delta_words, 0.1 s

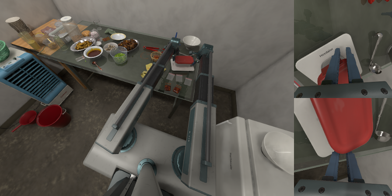R 447 660 755, 8 90 42, 38 -42 83, 15. L 269 660 820, 23 91 36, 29 -41 86, 14. Camera 716, 0 87 49, 100 0 0

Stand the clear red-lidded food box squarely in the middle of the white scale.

R left 12 away 4 ccw 1 close 1 L right 11 up 1 near 4 tipright 1
